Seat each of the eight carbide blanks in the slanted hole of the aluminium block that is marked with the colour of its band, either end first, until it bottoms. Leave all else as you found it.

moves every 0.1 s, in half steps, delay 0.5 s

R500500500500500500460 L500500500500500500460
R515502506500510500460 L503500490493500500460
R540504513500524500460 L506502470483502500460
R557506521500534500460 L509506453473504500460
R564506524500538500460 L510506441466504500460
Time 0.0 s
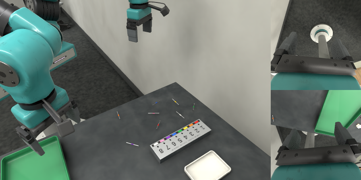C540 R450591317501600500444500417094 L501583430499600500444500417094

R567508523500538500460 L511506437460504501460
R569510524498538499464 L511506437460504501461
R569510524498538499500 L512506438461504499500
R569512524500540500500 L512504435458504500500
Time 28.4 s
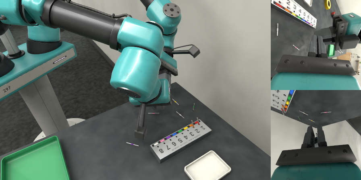C540 R512598347529584545405523520017 L515593352494550414437431464002

R463496435484464498500 L512514459530506475500
R460500442484464498500 L514518456530504472500
R458502448484466498500 L514520456530504472500
R456504452484466498500 L512526455529504474500
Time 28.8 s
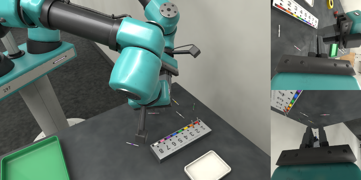C540 R509597339525587543403524508017 L515594349497558418431439460002

R455504456484466498500 L514528456529504474500
R455506456484466498500 L513532460529504474500
R458506455484466498500 L513532465527504472500
R465504460486470500500 L510528475522504479500
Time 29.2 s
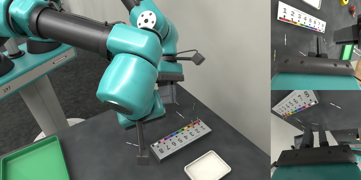C540 R502597327516591538405524483017 L518597341504573431421461453002

R473502469488478499500 L506518485515502486500
R484498481493488500500 L505510493509500491500
R495500494 L501504498502500497500
hold
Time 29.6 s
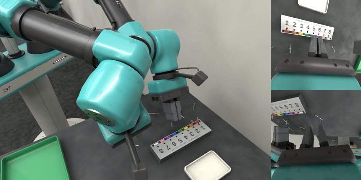C540 R491598316508595529415522453017 L521604332519585450413490451002

hold
L502502497
L505504493498502499500
L503508495
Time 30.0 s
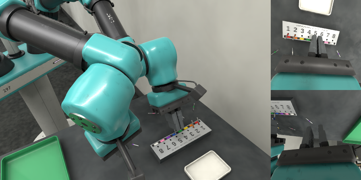C540 R487598311505597525420519443017 L522607330524587456412500452002

L502506497
L501506498
L500506500
L500506500
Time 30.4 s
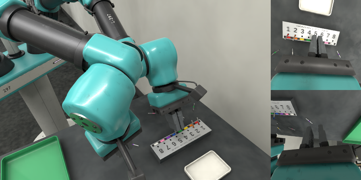C540 R487598311505597524420519443017 L522607329524586456412500452002

hold
L501502498
hold
hold
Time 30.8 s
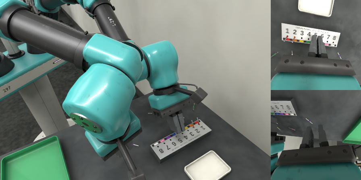C540 R487598312505597524420519443017 L523609329524586455412500453002

hold
L502508497
L505514493
L505514493
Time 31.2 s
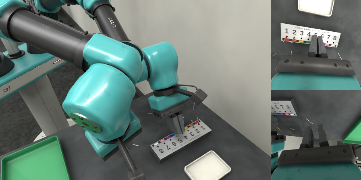C540 R487598312505597524420519443017 L523609328524586455412500453002

L503508495
hold
L501502498
hold
hold
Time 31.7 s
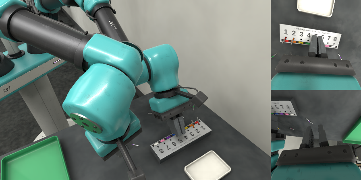C540 R487598312505597524420519443017 L523611327524586455412499453002

L500502500
L500502500500500500511
hold
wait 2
R502502504498496499500 L499488502
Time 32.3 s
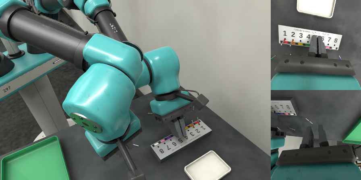C540 R487598312505597524420519443017 L524612327524586455412500453002

R509504511496488499500 L497468508
R515508520491480499500 L497452522494498505504
R518516527488474499500 L499446543481496516500
R520520531487470498500 L501456564473496525500
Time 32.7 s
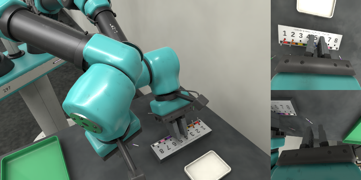C540 R487598312505597524420519443017 L524612327524586455412500453013

R521526532485470497500 L502470577471496526500
R521528529485472497500 L501484582473494528500
R520530527486472500500 L500490583472494529500
R519536526486470500500 L500492579474496526500
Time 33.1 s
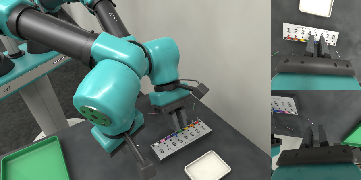C540 R490599315504598520427517434017 L523605330522585452413495452017

R517538524487468498500 L501492564478498521500
R513534516487474498500 L498494540485498514500
R506524509491482499500 L500496517493500507500
R502512504496490499500
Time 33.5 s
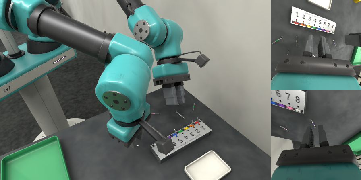C540 R495606322501600509446508416017 L523599349507574433420465452017

R502504501
hold
hold
R501516498500498500500
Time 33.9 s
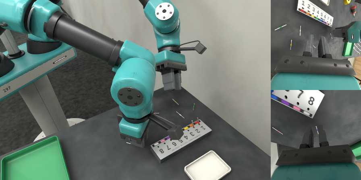C540 R497613326501600500464501407017 L523597359501566425425451455017

R504530498
R503532500
R500522500
R498514499
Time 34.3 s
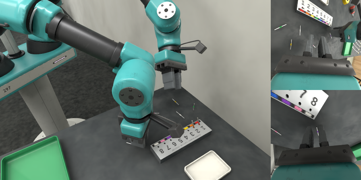C540 R498614326502600500465500406017 L523597359501566425425451456017

R501508498
hold
hold
R500504500498498499483
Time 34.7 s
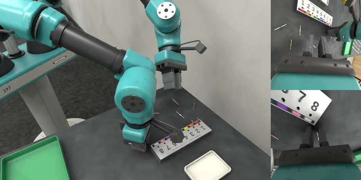C540 R498619326501600500466500406017 L523597359501566425425451456017

hold
hold
R500504497
hold
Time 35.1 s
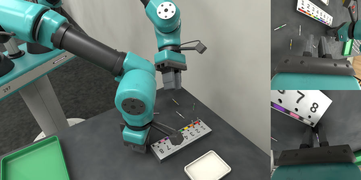C540 R498620326501600500466500406017 L523597359501566425425451456017

hold
R500504497500500500500
hold
R500504500
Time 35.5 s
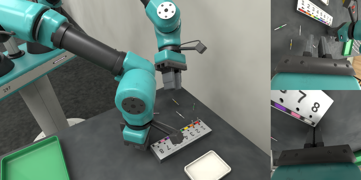C540 R498620326501600499467500406002 L523597359501566425425451456017

R502498501503506500500
R500486503507514500500 L497498500499500502500
R502470504510522500500 L493494500498500503500
R504460505513530502500 L493492500495498504500
R506458509515534503500 L493490500495498504500
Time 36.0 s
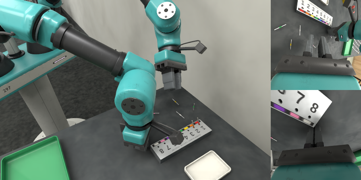C540 R498620326501600499467500406002 L523597359501566425425451456017

R508462513518534503500 L492488501495500504500
R511466515518534503500 L490488503494500505500
R512470518516534502500 L490490503494498505500
R515472520516534502500 L490488503494498505500
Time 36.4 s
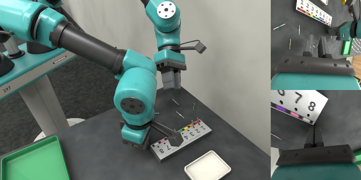C540 R498617326502600504457504410002 L523597359500566425425450456017

R515474520516534502500 L490488503497500505500
R515480523516534502500 L492490501497500505500
R517480524516536502500 L490490500494500505500
R517484524518536503500 L492490501494500505500
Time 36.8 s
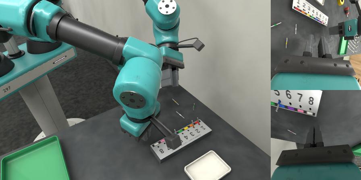C540 R500609329502599515436513425002 L521594359499562422428446458017

R516486526518534503500 L492490501495498504500
R517488524516534502500 L493492500495498504500
R517490524516534502500 L494494498494500505500
R517492524516534502500 L494496498495500507500
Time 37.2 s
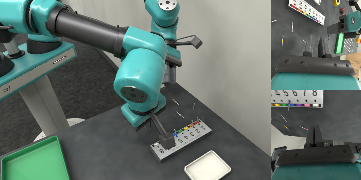C540 R504603334507596527416521449002 L518592359497559419430441459017

R517494524516534502500 L494496498497500505500
R514494522516534502500 L495496497495500504500
R513496519516536502500 L497500493494498505500
R511496515513530502500 L497502493495498504500
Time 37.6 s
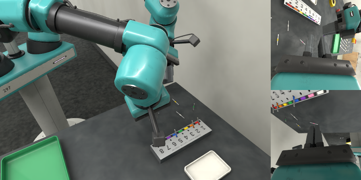C540 R507600339513592536407524473002 L517590360496556417432437461017

R507500510510520500500 L498502496496500502500
R504500505506512499500 L500500497
hold
hold
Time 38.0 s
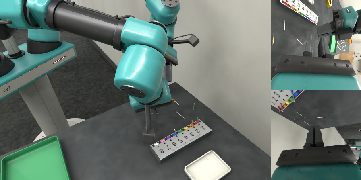C540 R510599344522588542403524501002 L516589359494553415435434463017

R500500500500500500500
hold
L499504494
L497510483
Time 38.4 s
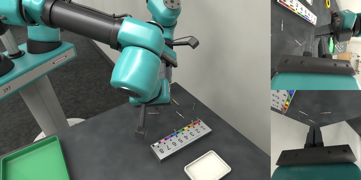C540 R512598347529585545405523519002 L515589358494550414437431465017

L497514476
L496516475
L498514479
L499508487
L500504493
hold
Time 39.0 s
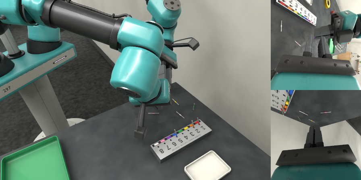C540 R512598347529585545405523520002 L515590355494550414437431465017

L500500500
L502500501500498500483
hold
L500500500
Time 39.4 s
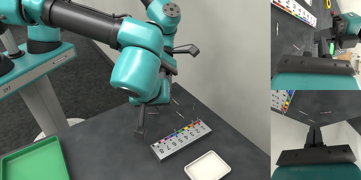C540 R512598347529585545405523520002 L515593352494550414437431465017

hold
R500500500500500500515
hold
hold
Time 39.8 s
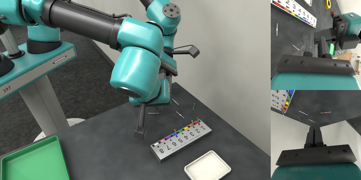C540 R512598347529585545405523520002 L515593351494550414437431464006

hold
R499498494500498500500 L500500497503502500500
R488492465494486498500 L500504486513504489500
R474486433490472497500 L501506471524504480500
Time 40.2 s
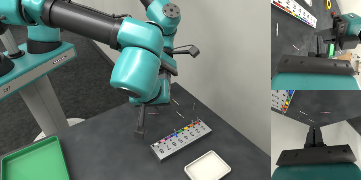C540 R512598347529584545405523520007 L515593351494550414437431464002

R467484425487464498500 L500510458530504475500
R464488433485462497500 L502514455530506472500
R462488443486464495500 L504518453529506474500
R458490448486464495500 L504522449529504474500
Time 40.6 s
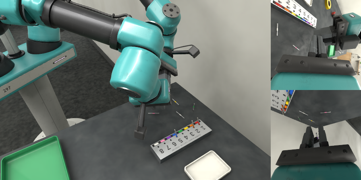C540 R512598346529584545405523519017 L515593351494551414437431464002

R458490453485464497500 L504526449530504472500
R458488455485464497500 L506528450530504472500
R456490454485464497500 L507530456529504474500
R457492457487466498500 L507532463526504474500
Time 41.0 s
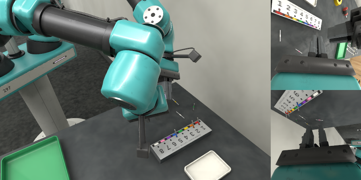C540 R504594330519589542404526490017 L515596343501569428423454455002

R465490460490470497500 L507526473521504478500
R475492470491478499500 L506518485516502484500
R486496482494488498500 L503510492
R495498494
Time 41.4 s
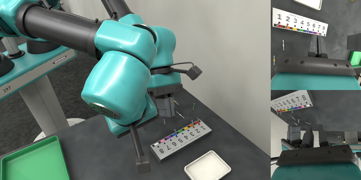C540 R495592320512592536412526461017 L516602332513582444415480451002

hold
hold
L504502498
L506506495498500499500
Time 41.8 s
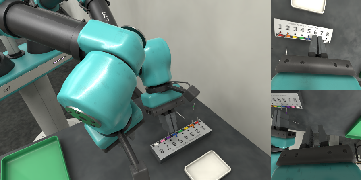C540 R489590312506595531421524443017 L517606327523586455412498452002

L503508495
L501506496
L501506498
L500506500
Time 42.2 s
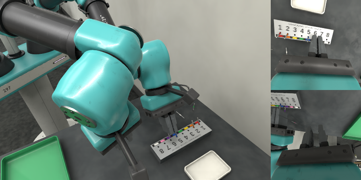C540 R488590312507595530422524442017 L518607327524587456412499452002

L501504498
hold
L501502498
hold
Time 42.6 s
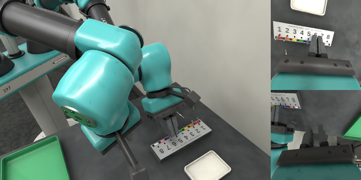C540 R488590312506595530422524442017 L518609326524586455412499452002

hold
hold
L502506497
L503514492
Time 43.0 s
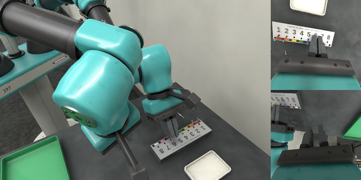C540 R488590312506595530422524442017 L518609326524586455412499452002

L503514492
L502510497
L501504498
hold
hold
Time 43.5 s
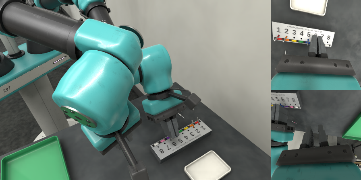C540 R488590312506595530422524442017 L519610325524586455412499452002

L500502500500500500511
hold
hold
hold
